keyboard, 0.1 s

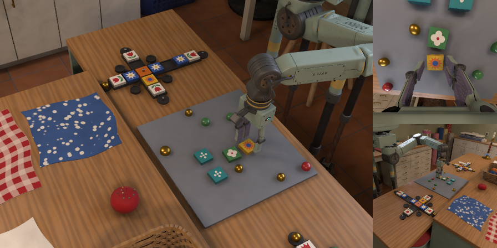R 225 1011 906, 0 100 0, -61 0 79, 48. Camera 1054, 4 73 69, 100 -5 0

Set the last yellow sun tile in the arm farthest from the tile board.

> f3
